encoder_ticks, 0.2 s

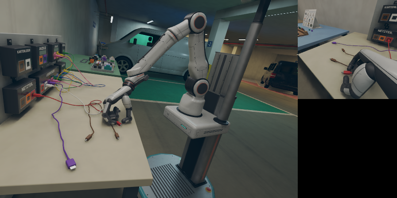R joints 13 14 130 -81 -41 108, 565 78 848, -4 52 -85, 100 9 1, 10, tips 26 44 154, 25 89 156, 9 62 105, -14 57 94, -30 56 85. Torso joints 448. Base. Camera 809 677 1210, -50 -81 -31, -86 47 18
2191,2211,3533,1121,1578,3271,10,26,44,154,25,89,156,9,62,105,-14,57,94,-30,56,85,448,0,0,2048

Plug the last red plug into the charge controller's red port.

2190,2217,3535,1131,1578,3263,4,25,48,155,25,85,157,9,61,105,-14,58,93,-30,56,84,448,0,0,2048
